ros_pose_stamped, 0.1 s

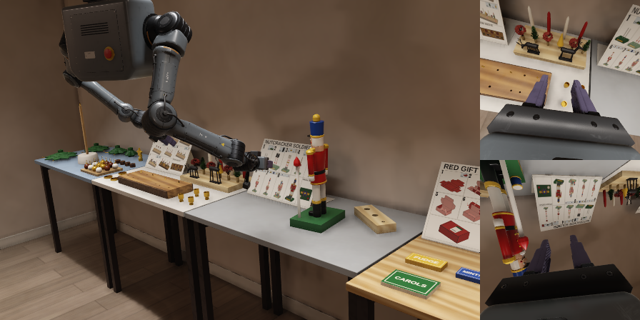R 293 -440 1062, 95 7 -29, -8 100 0, 40. L 514 204 1079, 71 -20 -68, -27 -96 0, 47. Base. Camera -1347 -1290 1532, 84 49 -23, 49 -87 -7
right_pose: {position: {x: 0.2931, y: -0.4400, z: 1.0625}, orientation: {x: -0.032, y: 0.802, z: 0.022, w: 0.596}}
right_gripper: {position: 0.0397}
left_pose: {position: {x: 0.5136, y: 0.2038, z: 1.0788}, orientation: {x: 0.907, y: -0.124, z: 0.398, w: 0.054}}
left_gripper: {position: 0.0466}
base: {forward: 0.0000, left: 0.0000, turn_left: 0.000}

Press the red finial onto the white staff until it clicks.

right_pose: {position: {x: 0.2932, y: -0.4407, z: 1.0628}, orientation: {x: -0.032, y: 0.802, z: 0.021, w: 0.596}}
left_pose: {position: {x: 0.5135, y: 0.2032, z: 1.0788}, orientation: {x: 0.907, y: -0.124, z: 0.398, w: 0.055}}
base: {forward: -0.0093, left: 0.0438, turn_left: 0.002}
